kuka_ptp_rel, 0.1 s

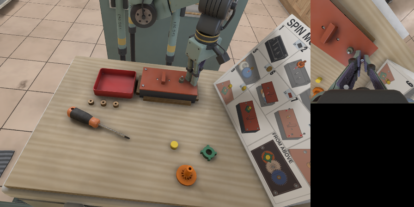R joints -100 111 71 117 62 96 -68, 543 227 81, 0 0 -100, -71 70 0, 7. Torso joints 562. Base. Camera 1032 136 516, -63 -3 -78, -14 99 7

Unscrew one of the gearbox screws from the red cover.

PTP_REL {A1 0.28, A2 -0.33, A3 -0.11, A4 -0.06, A5 0.27, A6 0.31, A7 -12.94}
GRIP(0.0)
